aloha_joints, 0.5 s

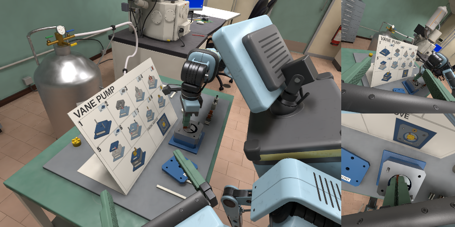R joints 142 13 -84 100 -71 97 60, 433 5 106, -1 0 -100, 49 -87 -1, 4. L joints 46 70 53 115 -59 78 10, 389 417 331, 71 -68 -16, -62 -72 32, 110. Torso joints 281. Base. Camera 312 562 588, 25 -74 -62, -92 -38 9
[0.806, 1.220, 0.933, 2.000, -1.036, 1.355, 0.168, 1.00, 2.484, 0.231, -1.462, 1.745, -1.239, 1.685, 1.039, 0.03, 0.281, 0.000, 0.000, 0.000]

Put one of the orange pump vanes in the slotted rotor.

[0.806, 1.220, 0.933, 2.000, -1.036, 1.355, 0.168, 1.00, 2.463, 0.235, -1.476, 1.765, -1.262, 1.666, 1.047, 0.00, 0.281, 0.000, 0.000, 0.000]
